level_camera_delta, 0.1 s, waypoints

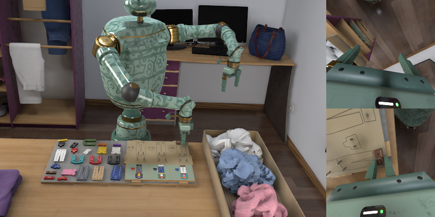R 158 1006 1704, 0 100 0, -6 0 100, 21. L 422 803 1985, 0 100 0, 71 0 71, 110. Base. Camera 1042, 2 43 90, 100 -6 0

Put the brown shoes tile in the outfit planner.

R500501499500501500495 L501500500 B500500500
